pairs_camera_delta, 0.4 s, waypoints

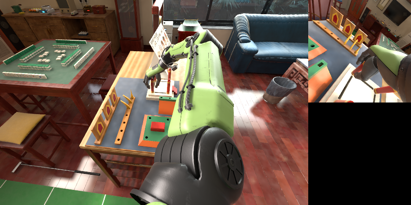R -9 -99 804, -2 72 70, -100 1 -4, 27, tips 15 26 124, 24 67 126, 6 69 126, -10 40 65. Base. Head -62 46. Camera 606, -1 -70 -72

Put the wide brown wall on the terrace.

position x=-6 y=-49 z=-54 rotation rx=-6.2 ry=-3.5 rz=-1.0 thumb thumb_x=+0 thumb_y=-1 thumb_z=+0 index index_x=+0 index_y=+0 index_z=+0 middle middle_x=+0 middle_y=+0 middle_z=-1 ring ring_x=+0 ring_y=+0 ring_z=+1
